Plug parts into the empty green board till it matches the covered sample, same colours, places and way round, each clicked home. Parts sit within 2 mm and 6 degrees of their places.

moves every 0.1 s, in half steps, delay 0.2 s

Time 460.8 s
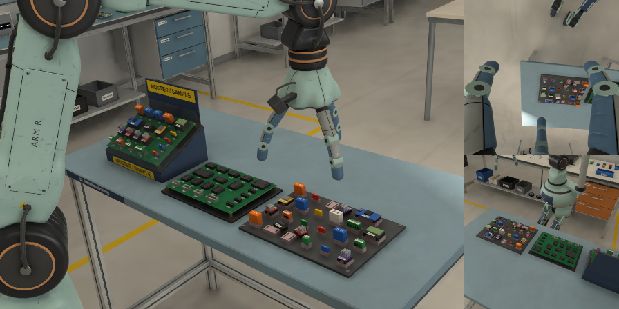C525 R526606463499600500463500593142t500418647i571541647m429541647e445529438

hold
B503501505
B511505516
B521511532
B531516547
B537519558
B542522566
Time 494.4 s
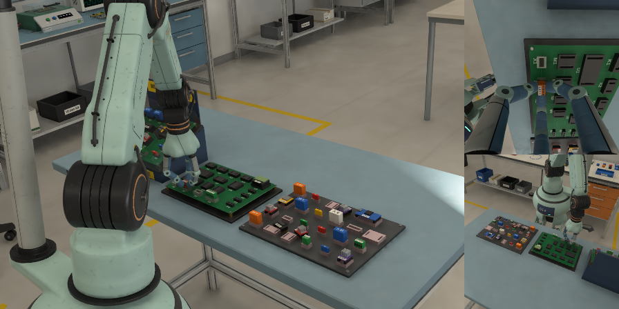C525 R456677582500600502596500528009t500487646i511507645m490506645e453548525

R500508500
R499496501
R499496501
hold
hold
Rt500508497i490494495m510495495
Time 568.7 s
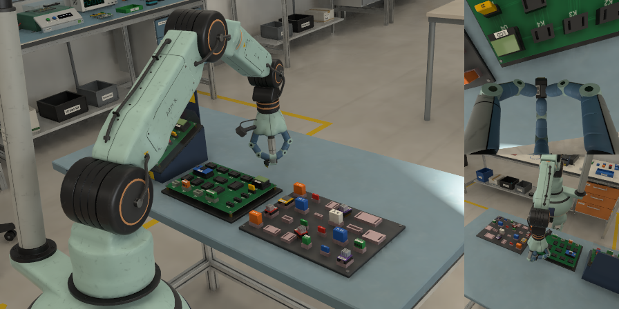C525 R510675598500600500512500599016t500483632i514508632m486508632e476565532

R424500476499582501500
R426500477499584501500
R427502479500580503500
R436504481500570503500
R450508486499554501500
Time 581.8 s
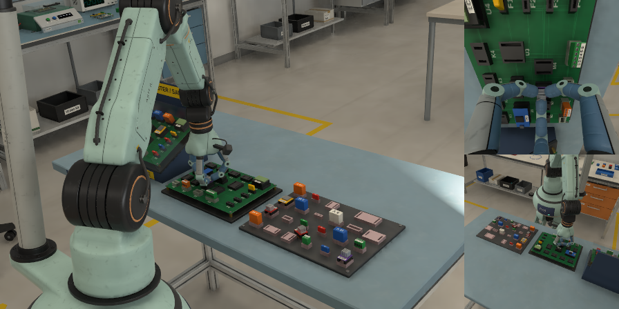C525 R470679584500600498404500473012t500486632i512507632m488506632e460552527

Rt500503498i495497497m505497497
Rt500499500i501500500m499500500
R500496500t500497500i503502500m497502500
Rt500495499i504502499m496503499
Rt500493500i506503500m494504500
Rt500496500i504502500
Rm497502501
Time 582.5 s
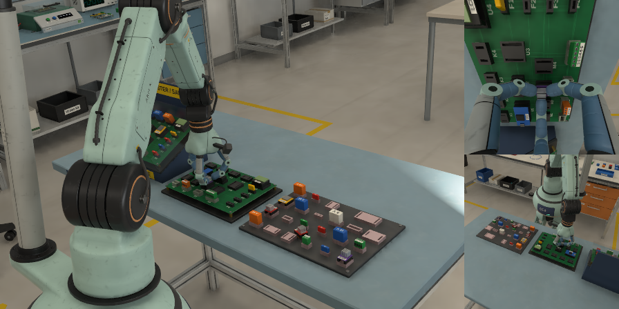C525 R471679584500600499404500473020t500481632i516509632m485509632e459552527

R500500500
R500494500
R501484499
R508478491
R522476479
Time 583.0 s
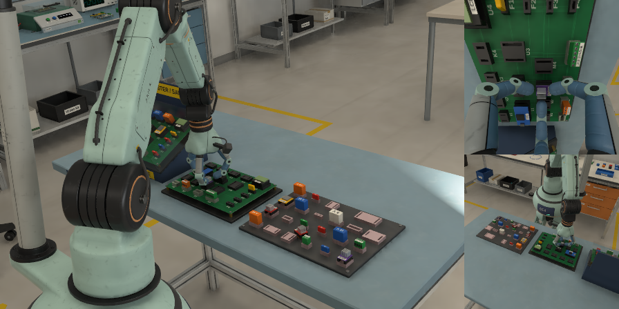C525 R471678584500600499404500473028t500478632i519511632m481511633e459551526

R541484462
R559494446
R575500428
R588500418
R589500413500500500500
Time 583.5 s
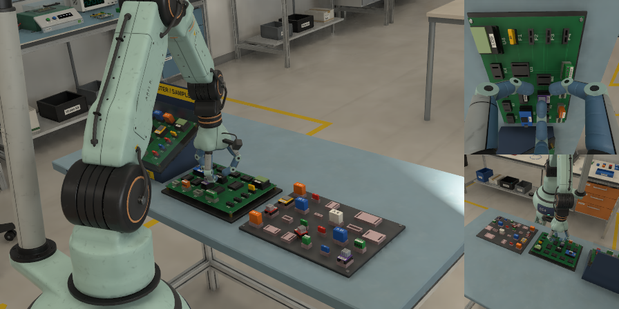C525 R481674574500600499404500473028t500478632i519511632m481511633e465546518

R588500415500498500500
R579502424
R567504437500500500500
R547510456
R529514472
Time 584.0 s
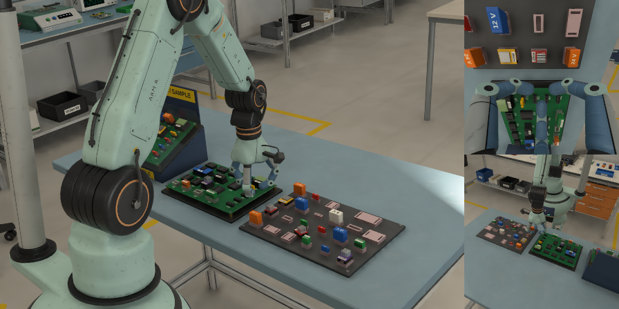C525 R503674552499600500404499473028t500478632i519511632m481511633e474543508

R514510488
hold
hold
hold
hold
